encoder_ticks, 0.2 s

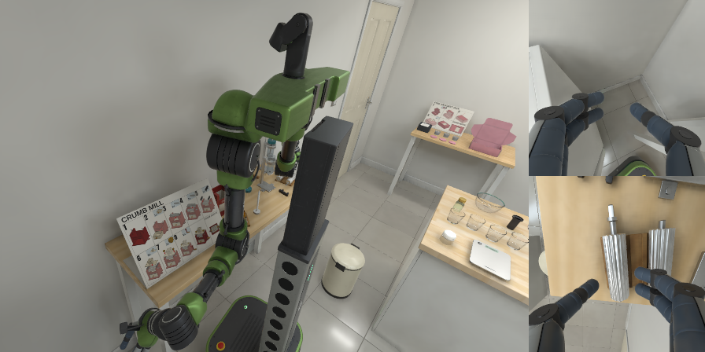R joints 69 18 80 -40 -110 -80, 186 -688 77, 0 0 -100, 100 0 0, 45, tips 0 -32 145, 12 30 147, -12 30 147. L joints 100 -11 114 56 -107 41, 170 591 124, 41 50 -77, 78 -63 0, 32, tips 0 25 145, 12 -24 146, -12 -24 147. Torso joints 789. Base. Camera -263 781 981, 34 -77 -53, -88 -46 11
2838,2257,2962,1597,800,1141,45,0,-32,145,12,30,147,-12,30,147,3191,1925,3340,2686,828,2514,32,0,25,145,12,-24,146,-12,-24,147,789,0,0,2048

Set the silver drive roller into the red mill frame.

2836,2255,2946,1601,812,1153,45,0,-32,145,12,31,147,-12,31,147,3191,1925,3340,2686,828,2514,32,0,25,145,12,-25,146,-12,-24,147,789,0,0,2048
